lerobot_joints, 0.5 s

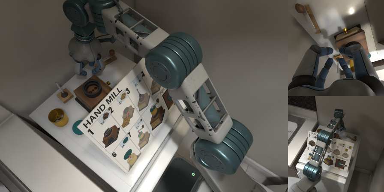R joints 24 -17 43 54 -20 73 -90, 742 -81 144, 15 8 -99, -22 97 4, 32, tips 0 -25 158, 27 0 158, 0 26 158, -26 0 158. Torso joints 576. Base. Camera 335 161 696, 25 -42 -87, -82 -57 5
{"j1.pos": 23.7, "j2.pos": -16.6, "j3.pos": 43.5, "j4.pos": 54.1, "j5.pos": -19.8, "j6.pos": 73.3, "j7.pos": -90.4, "grip.pos": 20, "thumb_x.pos": 0.0, "thumb_y.pos": -25.2, "thumb_z.pos": 157.6, "index_x.pos": 26.7, "index_y.pos": 0.0, "index_z.pos": 157.7, "middle_x.pos": 0.0, "middle_y.pos": 25.9, "middle_z.pos": 158.0, "ring_x.pos": -25.8, "ring_y.pos": 0.0, "ring_z.pos": 157.9, "t1.pos": 576.4, "forward.pos": 0.0, "left.pos": 0.0, "turn_left.pos": 0.0}

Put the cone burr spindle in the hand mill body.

{"j1.pos": 18.2, "j2.pos": -19.3, "j3.pos": 42.3, "j4.pos": 56.5, "j5.pos": -5.3, "j6.pos": 66.0, "j7.pos": -76.6, "grip.pos": 12, "thumb_x.pos": 0.0, "thumb_y.pos": -21.2, "thumb_z.pos": 156.2, "index_x.pos": 20.6, "index_y.pos": 0.0, "index_z.pos": 155.9, "middle_x.pos": 0.0, "middle_y.pos": 20.2, "middle_z.pos": 156.2, "ring_x.pos": -20.1, "ring_y.pos": 0.0, "ring_z.pos": 156.1, "t1.pos": 576.4, "forward.pos": 0.0, "left.pos": 0.0, "turn_left.pos": 0.0}
